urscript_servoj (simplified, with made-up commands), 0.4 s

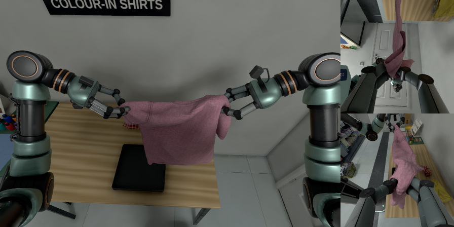R joints 29 29 116 94 -105 53, 451 -150 1356, 2 81 -59, 100 -3 0, 0, tips 0 -3 141, 12 7 145, -12 6 144. L joints 31 23 112 92 -110 -133, 458 135 1354, -5 -83 -56, 100 -7 2, 0, tips 0 2 141, 12 -6 145, -12 -6 145. Torso joints 945. Base. Head 0 49. Camera 133 0 1703, 66 0 -75, 0 -100 0
right: servoj([0.5106, 0.5133, 2.0327, 1.6367, -1.8409, 0.9193])
right: rq_move(255)
right: set_thumb([0.000, -0.003, 0.141])
right: set_index([0.012, 0.007, 0.145])
right: set_middle([-0.012, 0.006, 0.144])
left: servoj([0.5481, 0.4029, 1.9535, 1.6075, -1.9214, -2.3158])
left: rq_move(255)
left: set_thumb([0.000, 0.002, 0.141])
left: set_index([0.012, -0.006, 0.145])
left: set_middle([-0.012, -0.006, 0.145])
set_torso([0.945])
set_base([0.000, 0.000, 0.0000])
set_head([-0.0014, 0.8513])

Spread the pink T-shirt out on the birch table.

right: servoj([0.5669, 0.5301, 2.0529, 1.6592, -1.8764, 0.9902])
right: set_thumb([0.000, 0.013, 0.132])
right: set_index([0.012, -0.009, 0.137])
right: set_middle([-0.012, -0.008, 0.137])
left: servoj([0.5289, 0.4187, 1.9633, 1.5959, -1.9094, -2.3050])
left: set_thumb([0.000, -0.015, 0.130])
left: set_index([0.012, 0.011, 0.136])
left: set_middle([-0.012, 0.011, 0.136])
set_base([0.000, 0.000, 0.0003])
